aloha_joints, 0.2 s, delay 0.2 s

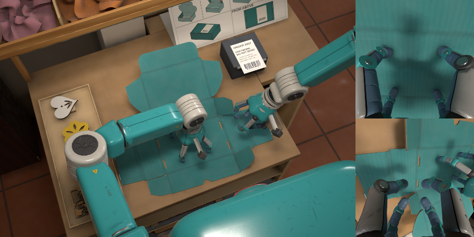R joints 113 49 -128 121 92 -15 41, 395 -110 84, 11 43 -90, 70 60 38, 35, tips 0 -25 123, 24 0 123, 0 24 123, -26 0 123. L joints 77 28 -83 95 -102 78 -141, 410 51 14, 1 -1 -100, -72 69 -1, 99, tips 0 59 123, 56 0 122, 0 -54 123, -61 0 123. Torso joints 469. Base. Camera -56 225 1168, 43 -13 -89, -33 -94 -2
[1.344, 0.493, -1.449, 1.664, -1.772, 1.358, -2.455, 0.79, 0.000, 0.059, 0.123, 0.056, 0.000, 0.122, 0.000, -0.054, 0.123, -0.061, 0.000, 0.123, 1.966, 0.860, -2.236, 2.104, 1.598, -0.268, 0.718, 0.28, 0.000, -0.025, 0.123, 0.024, 0.000, 0.123, 0.000, 0.024, 0.123, -0.026, 0.000, 0.123, 0.469, 0.000, 0.000, 0.000]

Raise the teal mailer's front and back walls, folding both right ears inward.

[1.323, 0.487, -1.462, 1.652, -1.786, 1.339, -2.450, 0.80, 0.000, 0.057, 0.123, 0.057, 0.000, 0.123, 0.000, -0.057, 0.123, -0.057, 0.000, 0.124, 1.620, 1.145, -1.983, 2.168, 1.970, -0.301, 0.109, 0.28, 0.000, -0.025, 0.123, 0.025, 0.000, 0.122, 0.000, 0.024, 0.123, -0.025, 0.000, 0.123, 0.467, 0.000, 0.000, 0.000]
